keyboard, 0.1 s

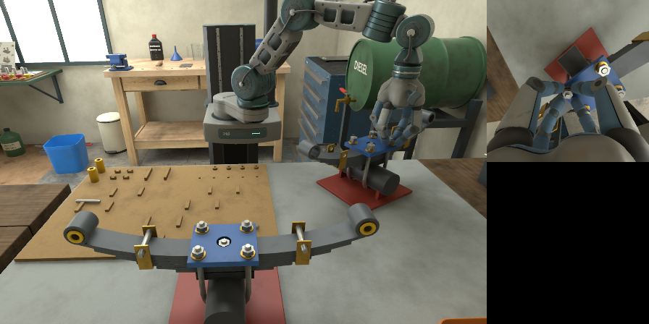R 389 321 738, 1 100 0, -56 0 83, 25, tips 0 -22 158, 22 0 157, 0 22 158, -22 0 158. Base. Camera 487, -1 46 89, 100 2 0

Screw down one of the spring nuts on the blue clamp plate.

> e2 x10
